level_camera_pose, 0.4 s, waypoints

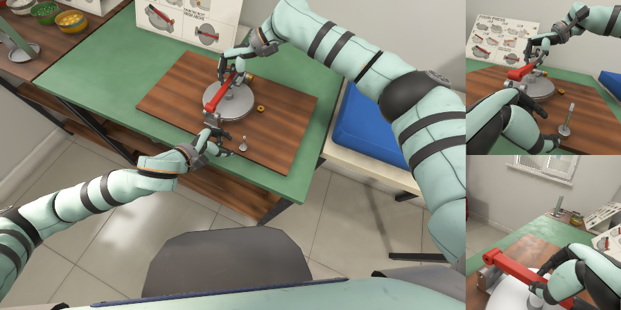R -10 405 414, -24 88 -40, -89 -4 45, 3, tips 15 28 103, 14 51 104, 5 38 53. L -2 455 249, 80 59 10, 12 0 -99, 18, tips 13 -18 104, 13 -61 105, 5 -37 62. Base. Head -5 54. Camera 503, 1 90 43, 100 -1 0
R497601353476588460411496545003t500500500i500500500m500500500 L499614312580559510512500401018t500500500i500500500m500500500 B500500500 E500500

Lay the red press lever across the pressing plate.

R498602354475588460411495544000t502521491i503478490 Li500501500 E500499
